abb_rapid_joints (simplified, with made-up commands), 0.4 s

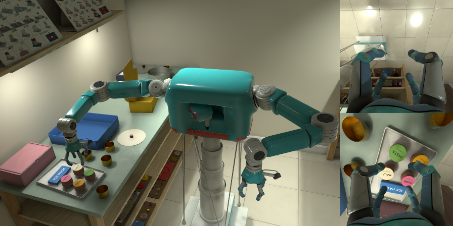R joints 37 87 -42 80 93 -82 30, 414 -599 133, 0 1 -100, 88 -47 -1, 67, tips 0 -41 123, 41 0 123, 0 40 123, -41 0 123. L joints 75 66 -71 110 -89 86 104, 434 263 170, -1 0 -100, 72 69 0, 68, tips 0 41 123, 41 0 123, 0 -40 123, -40 0 123. Torso joints 462. Base. Camera 1321 308 1084, -79 -33 -52, -34 94 -8
T_ROB_R: MoveAbsJ [36.8,87.5,-41.8,80.3,92.9,-82.5,29.9], v10, fine, tool0;
T_ROB_R: g_MoveTo 67.4;
T_ROB_R: Set_thumb [0.0,-40.6,122.9];
T_ROB_R: Set_index [40.8,0.0,123.1];
T_ROB_R: Set_middle [0.0,40.2,123.5];
T_ROB_R: Set_ring [-40.8,0.0,123.2];
T_ROB_L: MoveAbsJ [75.3,65.5,-70.9,110.3,-88.6,85.6,103.9], v10, fine, tool0;
T_ROB_L: g_MoveTo 68.0;
T_ROB_L: Set_thumb [0.0,40.9,122.7];
T_ROB_L: Set_index [41.0,0.0,122.5];
T_ROB_L: Set_middle [0.0,-40.4,123.0];
T_ROB_L: Set_ring [-40.5,0.0,122.9];
Set_torso [462.1];
Set_base [0.0,0.0,0.0];

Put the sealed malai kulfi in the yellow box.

T_ROB_R: MoveAbsJ [36.1,87.5,-41.6,75.0,93.3,-82.0,34.7], v80, fine, tool0;
T_ROB_R: g_MoveTo 67.6;
T_ROB_R: Set_thumb [0.0,-40.3,123.3];
T_ROB_R: Set_index [40.1,0.0,123.3];
T_ROB_R: Set_middle [0.0,40.2,123.1];
T_ROB_R: Set_ring [-40.2,0.0,123.2];
T_ROB_L: MoveAbsJ [75.1,66.4,-70.7,110.8,-88.4,85.6,103.6], v20, fine, tool0;
T_ROB_L: g_MoveTo 68.1;
T_ROB_L: Set_thumb [0.0,41.3,122.6];
T_ROB_L: Set_index [41.7,0.0,122.3];
T_ROB_L: Set_middle [0.0,-40.6,122.8];
T_ROB_L: Set_ring [-40.8,0.0,122.9];
Set_base [-0.1,0.0,0.0];
